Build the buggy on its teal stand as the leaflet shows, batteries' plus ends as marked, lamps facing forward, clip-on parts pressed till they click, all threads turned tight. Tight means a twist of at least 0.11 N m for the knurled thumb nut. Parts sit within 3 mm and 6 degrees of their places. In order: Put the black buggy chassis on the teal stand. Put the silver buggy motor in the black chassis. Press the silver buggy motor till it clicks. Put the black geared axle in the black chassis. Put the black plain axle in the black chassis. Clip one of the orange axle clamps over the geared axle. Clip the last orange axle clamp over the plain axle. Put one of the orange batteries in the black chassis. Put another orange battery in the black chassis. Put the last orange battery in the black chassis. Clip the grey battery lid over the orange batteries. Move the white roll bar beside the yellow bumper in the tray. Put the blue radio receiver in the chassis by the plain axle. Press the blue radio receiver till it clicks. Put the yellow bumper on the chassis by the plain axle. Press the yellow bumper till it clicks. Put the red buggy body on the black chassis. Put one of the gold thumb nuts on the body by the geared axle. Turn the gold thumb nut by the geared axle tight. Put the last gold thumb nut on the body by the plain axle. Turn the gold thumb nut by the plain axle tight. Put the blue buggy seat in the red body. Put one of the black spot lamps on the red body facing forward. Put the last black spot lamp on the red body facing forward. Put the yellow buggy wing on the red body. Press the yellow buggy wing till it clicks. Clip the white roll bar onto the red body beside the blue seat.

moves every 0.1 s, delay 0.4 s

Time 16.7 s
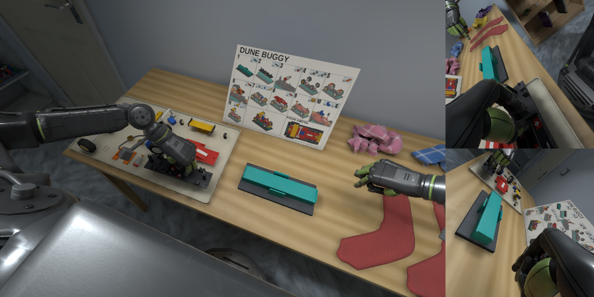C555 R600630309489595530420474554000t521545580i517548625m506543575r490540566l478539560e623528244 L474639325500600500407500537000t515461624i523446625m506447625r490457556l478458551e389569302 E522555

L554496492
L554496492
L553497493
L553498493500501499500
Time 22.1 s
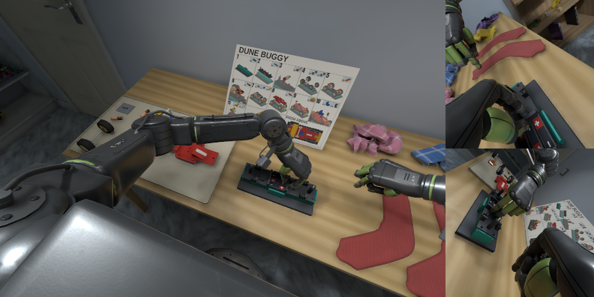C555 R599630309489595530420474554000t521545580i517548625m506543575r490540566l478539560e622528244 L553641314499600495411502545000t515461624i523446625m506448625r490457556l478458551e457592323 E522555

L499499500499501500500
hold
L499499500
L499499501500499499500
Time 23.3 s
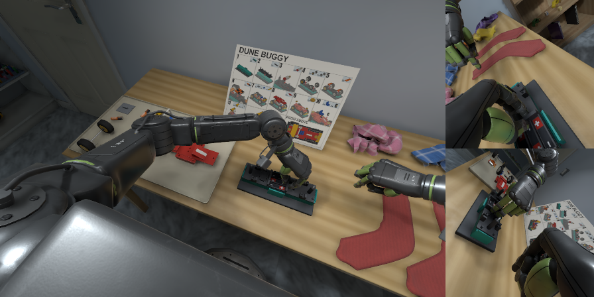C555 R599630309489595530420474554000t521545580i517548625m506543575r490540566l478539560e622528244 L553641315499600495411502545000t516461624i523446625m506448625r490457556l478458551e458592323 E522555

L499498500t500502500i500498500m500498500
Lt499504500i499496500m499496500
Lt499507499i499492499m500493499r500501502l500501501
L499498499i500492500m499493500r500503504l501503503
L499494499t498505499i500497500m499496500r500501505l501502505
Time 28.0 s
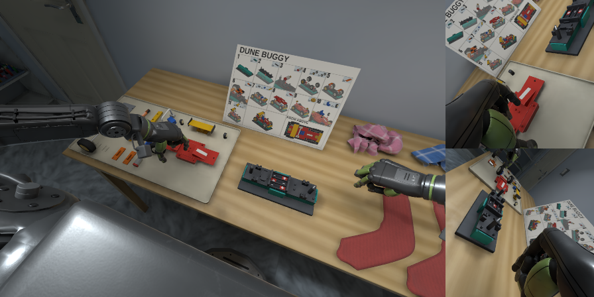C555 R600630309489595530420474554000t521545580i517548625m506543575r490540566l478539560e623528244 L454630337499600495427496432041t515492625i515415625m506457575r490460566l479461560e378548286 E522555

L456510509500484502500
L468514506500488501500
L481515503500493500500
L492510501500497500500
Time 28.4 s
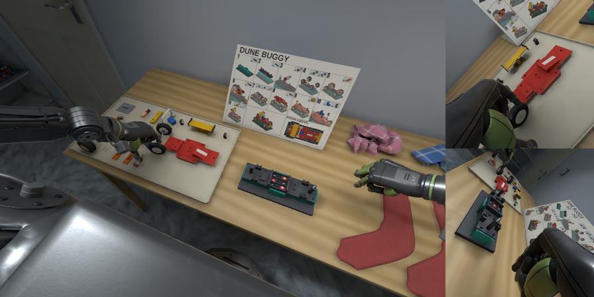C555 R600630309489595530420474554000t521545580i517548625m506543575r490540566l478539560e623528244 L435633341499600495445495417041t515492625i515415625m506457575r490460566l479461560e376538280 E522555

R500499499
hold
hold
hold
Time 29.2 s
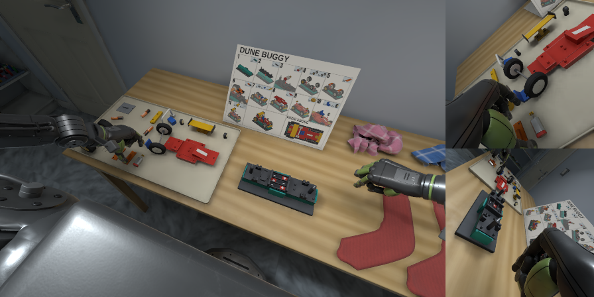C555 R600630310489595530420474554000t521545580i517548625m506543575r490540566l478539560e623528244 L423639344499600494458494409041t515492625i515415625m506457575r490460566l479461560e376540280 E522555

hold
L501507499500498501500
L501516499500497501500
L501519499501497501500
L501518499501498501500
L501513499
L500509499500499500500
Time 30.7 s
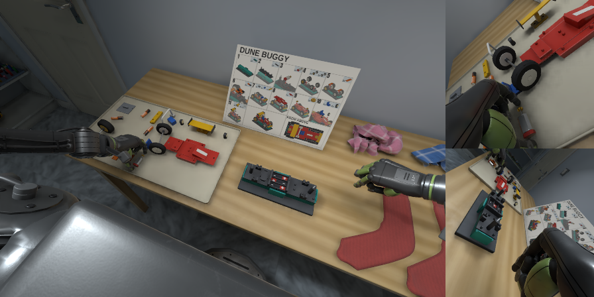C555 R600630310489595530420474554000t521545580i517548625m506543575r490540566l478539560e623528244 L423651344498600495463495407041t515492625i515415625m506457575r490460566l479461560e377548284 E522555

Lt500496500i500505500
Li500505500
Lt500497500i500505500
Lt500497500i500505500
Lt500496500i500505500
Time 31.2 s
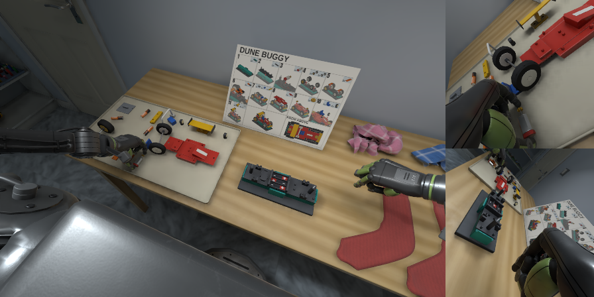C555 R600630310489595530420474554000t521545580i517548625m506543575r490540566l478539560e623528244 L423651344498600495463495407035t515487625i515419625m506457575r490460566l479461560e377548284 E522555

Lt500495499i500506499m500500499r500500499
Lt501485497i502515497m500500497r500500497l500500498
Lt502476495i503524495
Lt502474494i503525494m500500497r500500497l501500497
Lt502473494i503526494m501500497r500500497
L501496499m501500497r500500497l501499498
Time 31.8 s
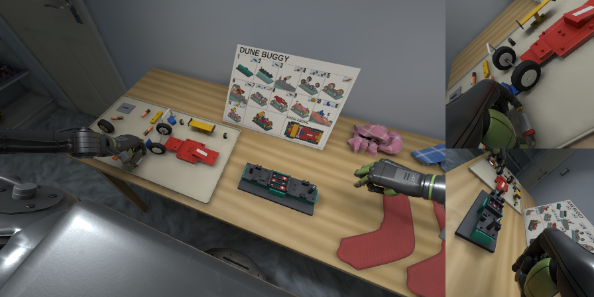C555 R600630310489595530420474554000t521545580i517548625m506543575r490540566l478539560e623528244 L423651344498600495462495407030t515484625i515423625m506457574r490460566l479461560e377548284 E522555

L501493499m500500497r500500497l500500498
L500488499m500500497r500500497l500500498
L500483499
L500478499m500500497r500499497l500499498
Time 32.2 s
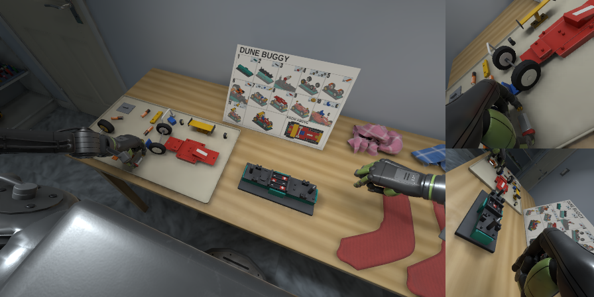C555 R600630310489595530420474554000t521545580i517548625m506543575r490540566l478539560e623528244 L423651344498600495463494407028t515483624i515424625m506457570r490460562l479461556e377548284 E522555

L501477498
L500484499m500500497l500499498
hold
Lm500499498r499499499l500499498
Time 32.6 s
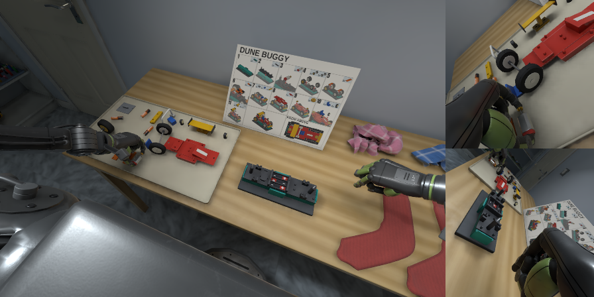C555 R600630309489595530420474554000t521545580i517548625m506543575r490540566l478539560e623528244 L423645344498600495462494407028t515483624i516424625m506457566r491460559l479460554e376544282 E522555

hold
L502497499
L510489497r500499499
L520481495
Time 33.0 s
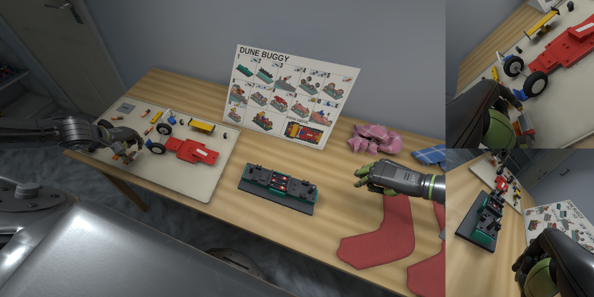C555 R600630310489595530420474554000t521545580i517548625m506543575r490540566l478539560e623528244 L423641344498600495463494407028t515483624i516424625m506456564r490459557l478459552e376542280 E522555

L533479493
L543482492
L549486492500500499500
L551489491
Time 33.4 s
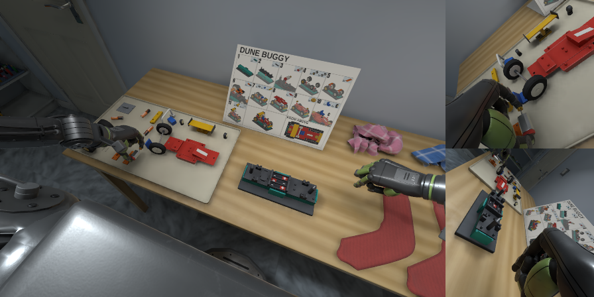C555 R600630309489595530420474554000t521545580i517548625m506543575r490540566l478539560e623528244 L429636343498600495463494407028t515483624i516424625m506456563r490458556l478458551e376541280 E522555

L551491491
L551493491
L551494491501500499500e521532534
L551494491e526532536
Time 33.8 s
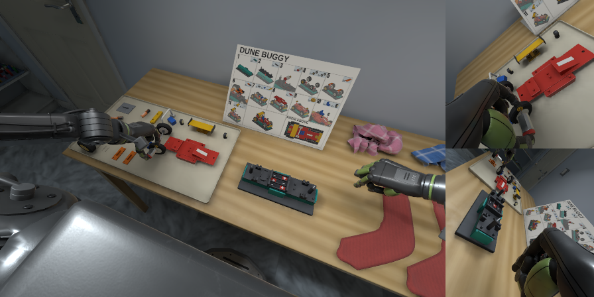C555 R600630310489595530420474554000t521545580i517548625m506543575r490540566l478539560e623528244 L447631340499600495463494407028t515483624i516424625m506456563r490458556l478458551e378548286 E522555

L551494491
L551496490
L551496490500500499500
L551496491
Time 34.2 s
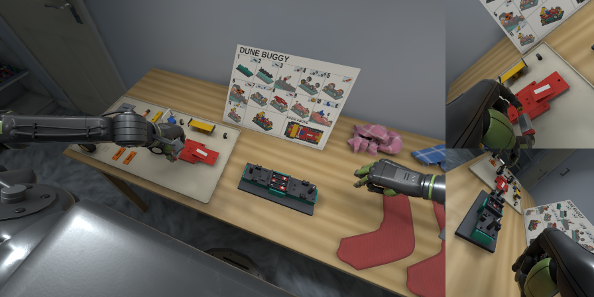C555 R600630309489595530420474554000t521545580i517548625m506543575r490540566l478539560e623528244 L469628336500600496462496407028t515483624i516424625m506456563r490458556l478458551e386562299 E522555

L551497491
L551497491e555522525
L551498491e556518521
L551498491500500499500t503473494i502526493m500499500r500499500e556514517
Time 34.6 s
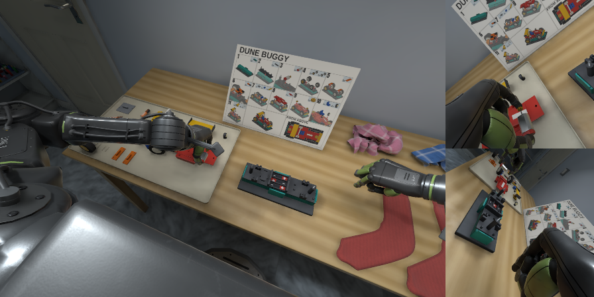C555 R599630309489595530420474554000t521545580i517548625m506543575r490540566l478539560e622528244 L494627332500600495462496407028t515483624i516424625m506456563r490458556l478458551e404576314 E522555

L550499490
L549499491
L543500492501500499500
L536501493
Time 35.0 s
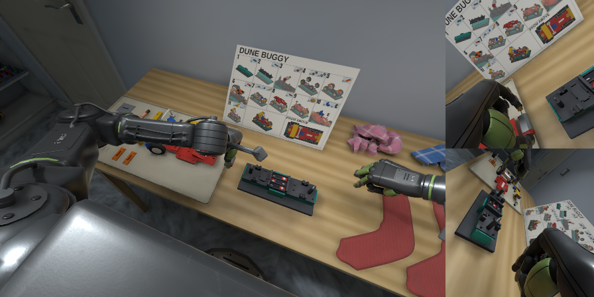C555 R599630309489595530420474554000t521545580i517548625m506543575r490540566l478539560e622528244 L513627328500600495462495407028t515483624i515424625m506455563r490457556l478458551e427585323 E522555

L524504495
L513507497
L504506499
hold
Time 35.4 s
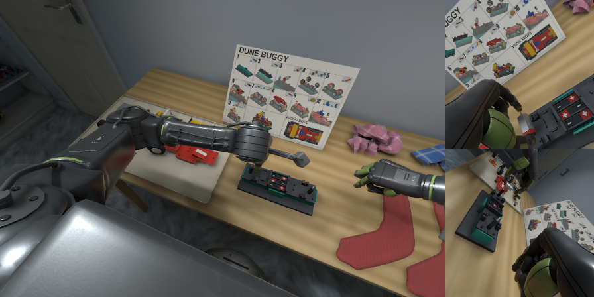C555 R599630309489595530420474554000t521545580i517548625m506543575r490540566l478539560e622528244 L532627325501600496462496407029t516483624i514424625m506455563r490457556l478458551e448589325 E522555

L499499499
hold
L499499499t500473494
L498499500499503502500
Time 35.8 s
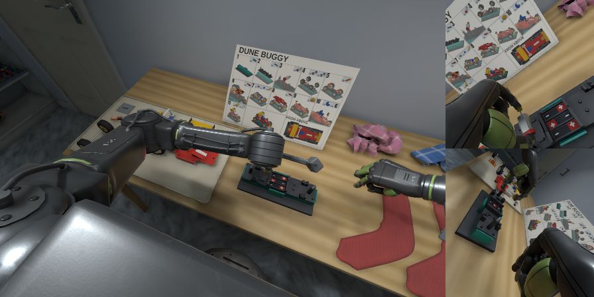C555 R599630309489595530420474554000t521545580i517548625m506543575r490540566l478539560e622528244 L536629325501600496462497407029t516483624i514424625m506455563r490457556l478458551e451591324 E522555

L497500501497505503500
L498506501498504502500e498496502
L498512500
L498516499
L498516499
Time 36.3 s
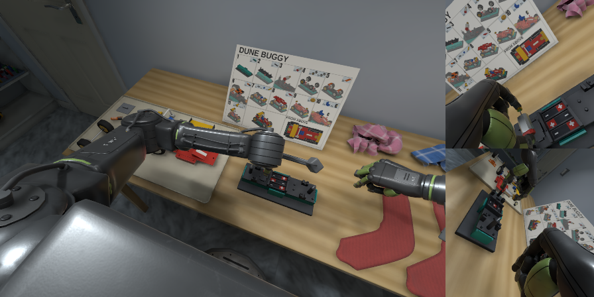C555 R599630309489595530420474554000t521545580i517548625m506543575r490540566l478539560e622528244 L536629325499600494459494409029t515483624i514424625m506455563r490457556l478458551e451590324 E522555

L499513499
L499509499
L499504500
hold
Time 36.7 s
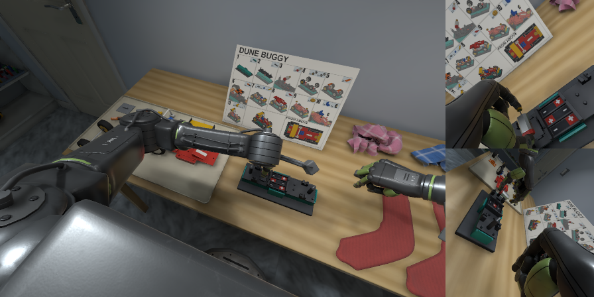C555 R599630309489595530420474554000t521545580i517548625m506543575r490540566l478539560e622528244 L536635325498600493458493410029t515483624i514424625m506455563r490457556l478458551e450592323 E522555

hold
hold
hold
hold
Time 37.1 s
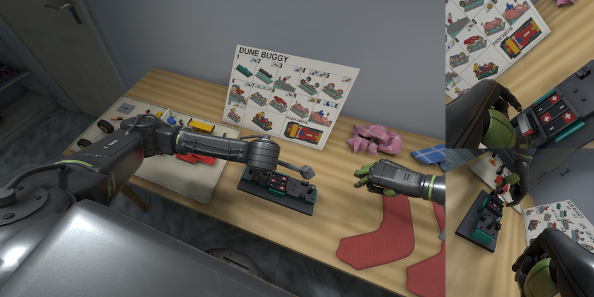C555 R599630309489595530420474554000t521545580i517548625m506543575r490540566l478539560e622528244 L536639325498600493458493410029t515483624i514424625m506455563r490457556l478458551e450593323 E522555

L498499499
L497499500
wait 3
L500500499499499499500
L501501498497498498500t500474493
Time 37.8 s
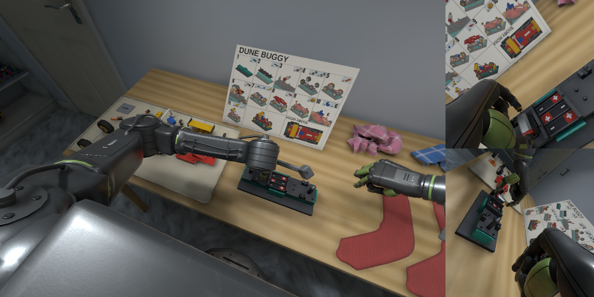C555 R599630309489595530420474554000t521545580i517548625m506543575r490540566l478539560e622528244 L535639325498600493458493410029t515483624i514424625m506455563r490457556l478458551e449593323 E522555

L501503499
L499503499
L498503499
L499502499
L499502500
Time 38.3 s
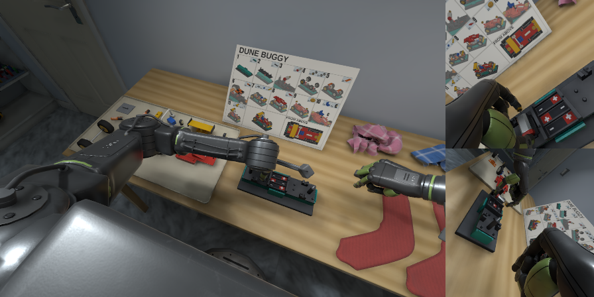C555 R599630309489595530420474554000t521545580i517548625m506543575r490540566l478539560e622528244 L536639324500600491459491409029t514483624i514424625m506455563r490457556l478458551e449593322 E522555

hold
hold
L498500499t502480497i504520496
L498498499t500493499i501507499
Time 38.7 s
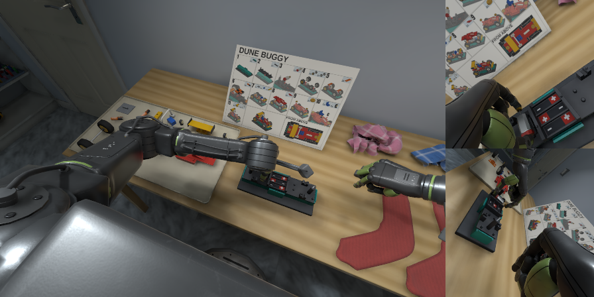C555 R599630309489595530420474554000t521545580i517548625m506543575r490540566l478539560e622528244 L536640325500600491459492409029t513483624i514424625m506455563r490457556l478458551e449594322 E522555

Lt500501500i500499500
Lt500503500i499497500
Lt500505500i500495500
Lt501507500i500493500m500501505r500502503l500502504
L499498500t501505500m500502507l500501503
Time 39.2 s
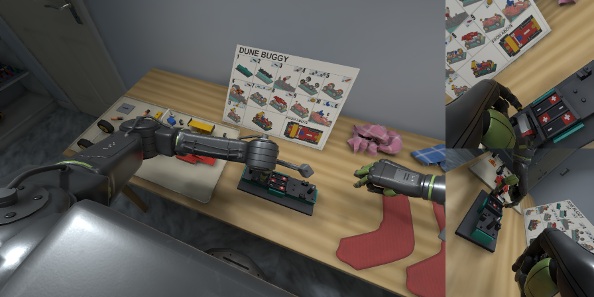C555 R599630309489595530420474554000t521545580i517548625m506543575r490540566l478539560e622528244 L536640324500600491459491409030t514484624i514423625m506455563r490457556l478458551e449594322 E522555

L499497500t501502500i501497500m500502507r500502507l501502506
L499494500m500500506r500500504
L499489499m500500505r500501503l500500503
L499483500r500500502l500500502
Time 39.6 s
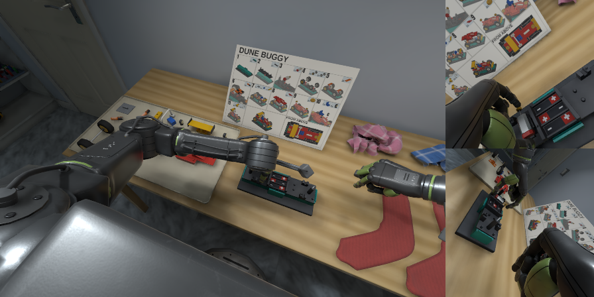C555 R599630309489595530420474554000t521545580i517548625m506543575r490540566l478539560e622528244 L536640324500600491459491409040t514491624i514416625m506456568r490459559l478460554e449594322 E522555

L499480500l500500502e503491506
L499486499r500500502e502492505
Lr500500502
hold
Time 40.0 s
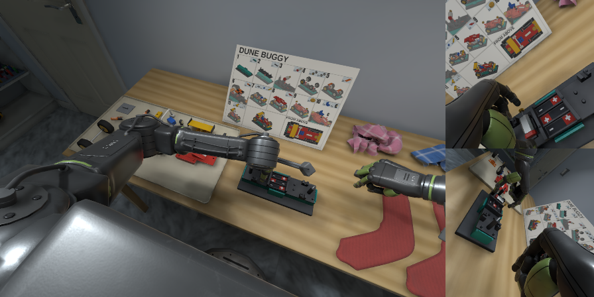C555 R599630309489595530420474554000t521545580i517548625m506543575r490540566l478539560e622528244 L536635325500600491459491409040t515491624i515416625m506457574r490459563l478460558e450592323 E522555

hold
hold
hold
Lt500502501i501497501m500500504
Lt500508501i503490501m499496522
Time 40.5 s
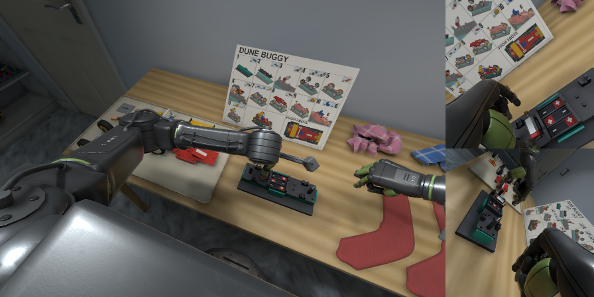C555 R599630309489595530420474554000t521545580i517548625m506543575r490540566l478539560e622528244 L536632324500600491459491409040t515491624i515416625m506457574r490459565l478461559e450590324 E522555

Lt500516500i506484500m498473543
Lt501518498i506485499m499448545
Lt501514498i506488498m500443529
Lm502463508
Lm502482500
hold
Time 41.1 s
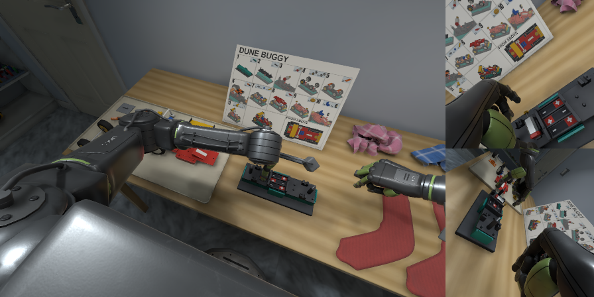C555 R599630309489595530420474554000t521545580i517548625m506543575r490540566l478539560e622528244 L536633324500600491459491409072t515505624i520400626m504434616r490459565l478461559e450590324 E522555

hold
L486496504500496500500t500494501i500507501m500507500
L472493509501492500500t500488501i500513501m500512500
L458494514501488500500t499491501i500509501m500512500l500500501
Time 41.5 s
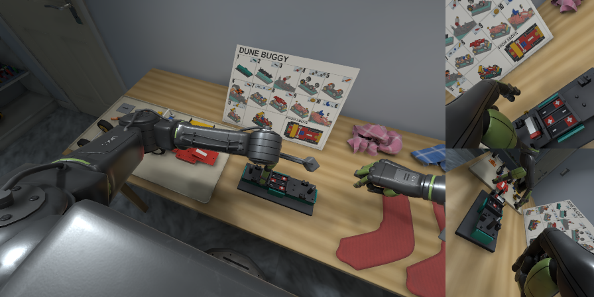C555 R599630309489595530420474554000t521545580i517548625m506543575r490540566l478539560e622528244 L536632324500600491459491409096t515513623i524394624m506396625r490459565l478461559e450590324 E522555

L450496517501486500500t499494500i500504500m500505500
L447498518500485500500t500496501i500501500e457492495
L447498518500484500500t500488501i500506500m500504500r500500499l501500498e457489494
L447499518501484501500t500494501i500501500m500503500r500501500l501500500e458489491
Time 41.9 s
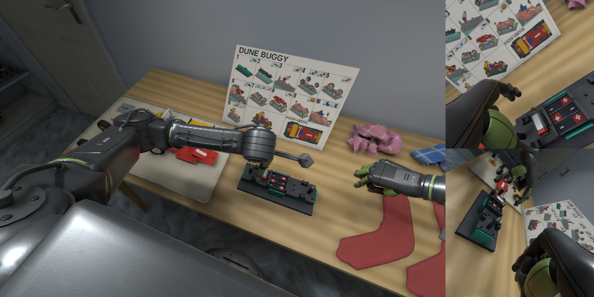C555 R599630309489595530420474554000t521545580i517548625m506543575r490540566l478539560e622528244 L528631327500600492466492406086t516504624i524404626m507403625r490459565l478461559e441590324 E522555

L447499518501484501500t500486500i499505501m500507500r500500498l501500498e459489488
L447499518501485501500t500505499i500499500m500499500r500500501l500500501e460486487
L447499518501485501500t500506499
L447499518501485501500
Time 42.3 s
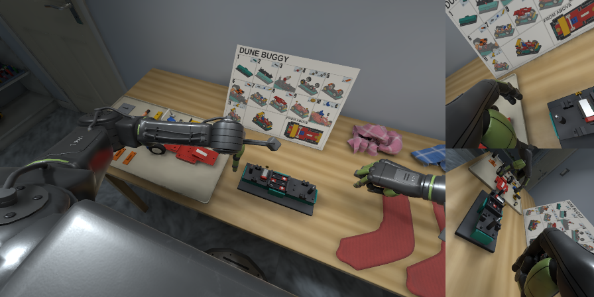C555 R599630309489595530420474554000t521545580i517548625m506543575r490540566l478539560e622528244 L503631336502600493492493401070t515494625i524409626m506409625r490459565l479461559e423586321 E522555

L447499518501484501500
L447499518500484501500
L448499518500485501500
L448499518501485501500
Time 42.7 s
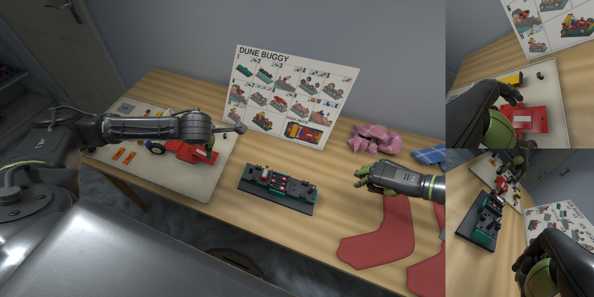C555 R599630309489595530420474554000t521545580i517548625m506543575r490540566l478539560e622528244 L484630344503600494512494401073t515497625i524409626m507409625r490460566l479461559e406580314 E522555

R497499500500499500500 L447499518501484501500
R486498503499497501500e499502504 L448499517501484501500
R474497506498494503500e497504510 L448499518501485501500
R462498509498492505500e493505518 L448499518501485501500
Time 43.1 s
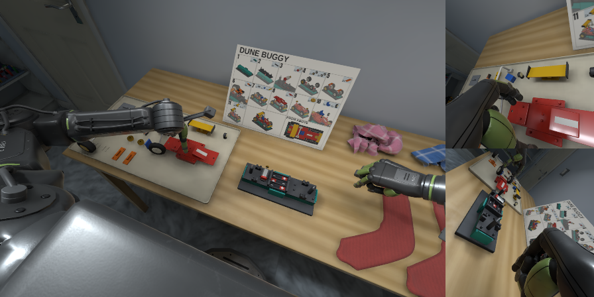C555 R599630309489595530420474554000t521545580i517548625m506543575r490540566l478539560e622528244 L461631352503600495534494406075t515498624i524408626m507408625r490459566l479461560e393572306 E522555

R456499512497491506500e482501534 L447499518501485501500
R467499508498493505500e481497531 L447500518501484501500
R486499503 L451499517501485501500
R498499499 L470498509500491501500
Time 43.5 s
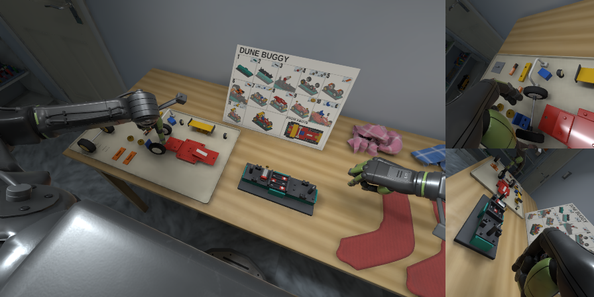C555 R589629312483595526417472548000t521545580i517548625m506543575r490540566l478539560e621529248 L436631361503600497558496418075t515499624i524408626m507408625r490459566l479461560e386564300 E522555

hold
L501498498
hold
hold
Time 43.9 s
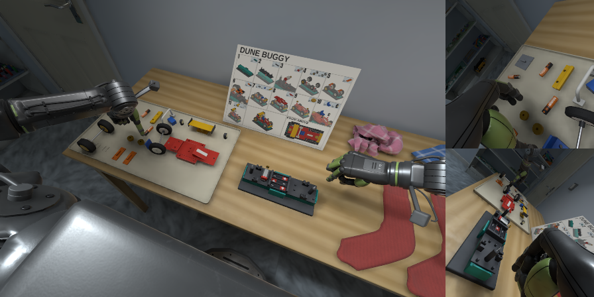C555 R580629314478595523415469544000t521545580i517548625m506543575r490540566l478539560e617528256 L418631368503600498572497431075t515499624i524408626m507408625r490459566l479461560e384560296 E522555

hold
L501499499
L502499499
hold
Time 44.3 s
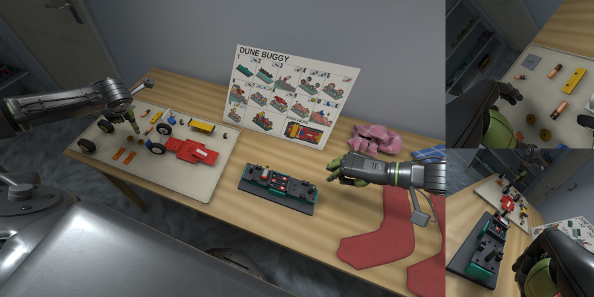C555 R580629314477595523416469544000t521545580i517548625m506543575r490540566l478539560e616528256 L417631368502600498573497431075t515499624i524408626m507408625r490459566l479461560e384560296 E522555

hold
hold
R500480499e503489489
R500461499e505478478
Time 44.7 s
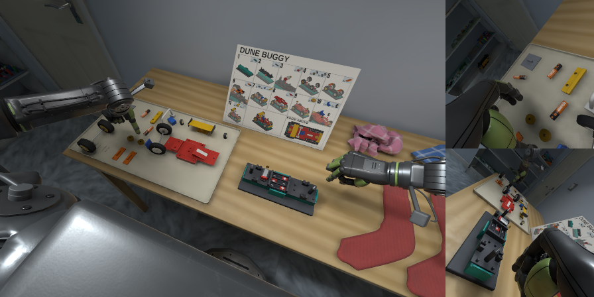C555 R580629314477595523416469544000t521545580i517548625m506543575r490540566l478539560e616528256 L417631368502600498573497431075t515499624i524408626m507408625r490459566l479461560e384560296 E522555

R501452499500500500500e505474472
R501456498e504479475
R501472499e502488485
R500490499e500496496
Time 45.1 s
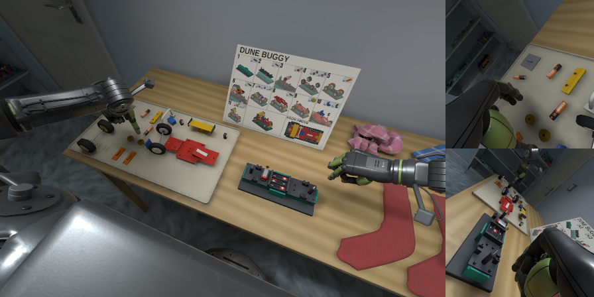C555 R580619314478595524416469544000t521545580i517548625m506543575r490540566l478539560e618524251 L417631368502600498573497431075t515499624i524408626m507408625r490459566l479461560e384560296 E522555

Re500501500
hold
hold
hold
